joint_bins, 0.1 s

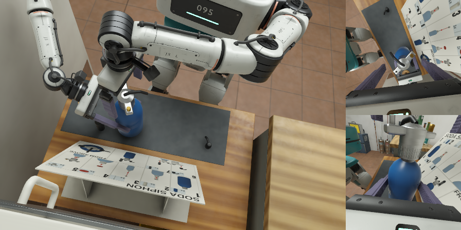R joints 75 60 -96 95 -24 54 -97, 433 -105 105, -8 92 -37, 100 9 0, 92. L joints 113 -11 -88 59 111 -99 -22, 434 -114 262, 0 0 -100, 100 -7 0, 128. Torso joints 307. Base. Camera 719 73 931, -38 -6 -92, -37 92 10

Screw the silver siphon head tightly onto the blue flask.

128 128 128 128 128 128 128 173 130 128 122 129 133 133 164 255 128 128 128 128
